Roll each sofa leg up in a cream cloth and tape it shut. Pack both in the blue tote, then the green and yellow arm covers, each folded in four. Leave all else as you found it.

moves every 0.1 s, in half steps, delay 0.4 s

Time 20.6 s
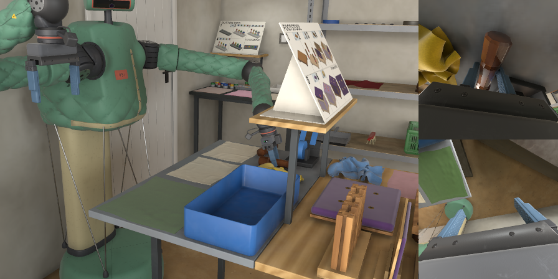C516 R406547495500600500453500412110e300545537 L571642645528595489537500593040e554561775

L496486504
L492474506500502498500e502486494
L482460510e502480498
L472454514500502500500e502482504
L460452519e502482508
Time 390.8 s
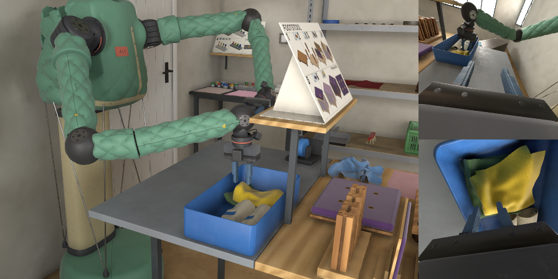C516 R529630563504600498588495453036e401593552 L540590658453515413412500547060e549497799

R498502500
hold
hold
R498496500500500500490
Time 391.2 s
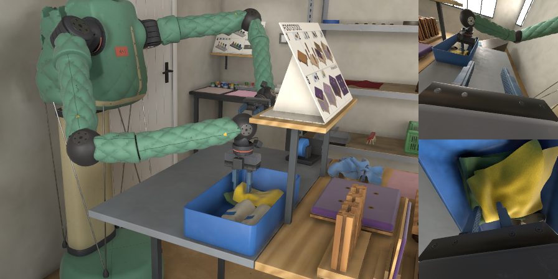C516 R529636563502600499588498453036e402595554 L539590658453515413412500547060e549497799

hold
R498498500
hold
hold
hold
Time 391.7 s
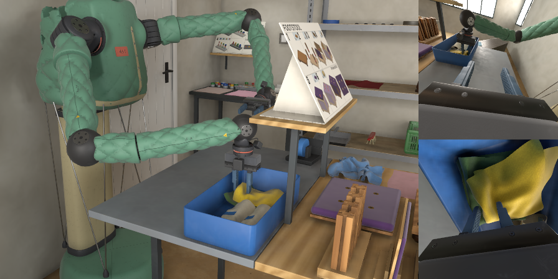C516 R529636563502600499588498453036e402595554 L539590658453515413412500547060e549497799

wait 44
R498498500500500500490
hold
R498496502
hold
hold
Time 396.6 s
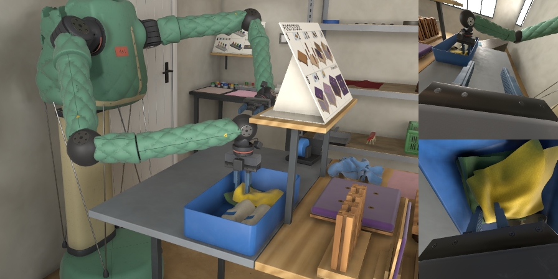C516 R529636563502600499588498453026e402595554 L539590658453515413412500547060e549497799

R498496500
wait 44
R498496500500500500492
hold
R498494500500500500492
R498494500500500500495
R498494500
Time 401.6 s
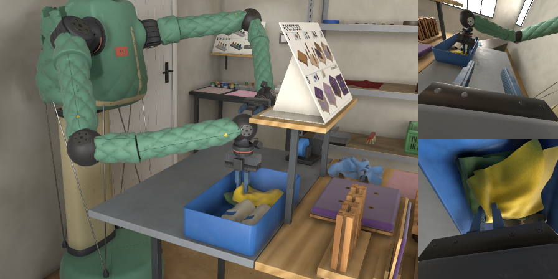C516 R529636563502600499588498453016e402595554 L539590658453515413412500547060e549497799

hold
hold
hold
hold
